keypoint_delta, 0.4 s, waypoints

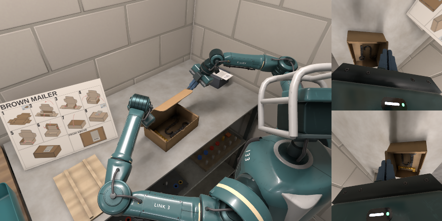R 122 653 895, -50 87 6, 62 40 -68, 2. L -102 654 665, -7 87 50, -70 -40 60, 2. Base. Camera 825, 0 67 74, 100 0 0

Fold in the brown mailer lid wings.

R510507476501497521483491519 L522509492483497499485491517 B500500500
